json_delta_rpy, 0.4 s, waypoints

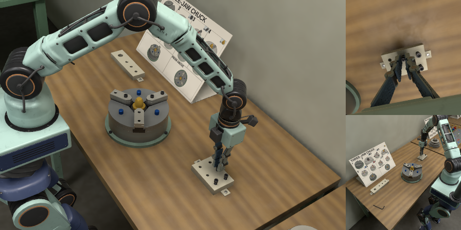R 489 -330 57, 1 0 -100, -1 -100 0, 11. Base. Camera -210 -955 1049, 47 59 -66, 82 -56 8

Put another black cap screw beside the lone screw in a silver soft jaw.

{"arm": {"position": {"x": -4.0, "y": 12.7, "z": 71.4}, "rotation": {"roll": -0.4, "pitch": 0.3, "yaw": 15.9}, "grip": 0.00}, "base": {"forward": -0.1, "left": 0.1, "turn_left": 0.0}}
